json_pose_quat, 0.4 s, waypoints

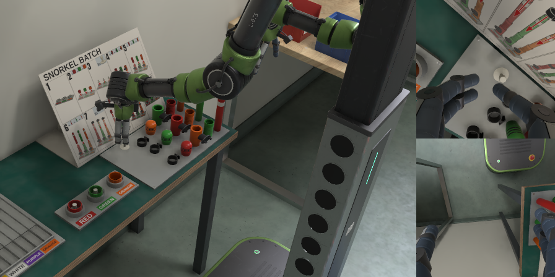R 334 -260 972, 0 0 -100, 0 100 0, 126, tips 0 -75 146, 12 74 147, -12 74 147. L 508 235 832, -1 1 -100, 57 -82 -2, 18, tips 0 18 145, 12 -17 146, -12 -17 146. Base. Camera -468 1309 1984, 42 -67 -62, -80 -60 10
{"right": {"position": [0.334, -0.260, 0.972], "rotation": [0.001, 0.000, -1.000, -0.002], "gripper": 0.126, "thumb": [0.000, -0.075, 0.146], "index": [0.012, 0.074, 0.147], "middle": [-0.012, 0.074, 0.147]}, "left": {"position": [0.508, 0.235, 0.832], "rotation": [0.008, -0.955, -0.298, 0.002], "gripper": 0.018, "thumb": [0.000, 0.018, 0.145], "index": [0.012, -0.017, 0.146], "middle": [-0.012, -0.017, 0.146]}, "base": [0.000, 0.000, 0.000]}

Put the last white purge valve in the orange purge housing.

{"left": {"position": [0.520, 0.207, 0.819], "rotation": [0.004, -0.950, -0.313, 0.001]}}
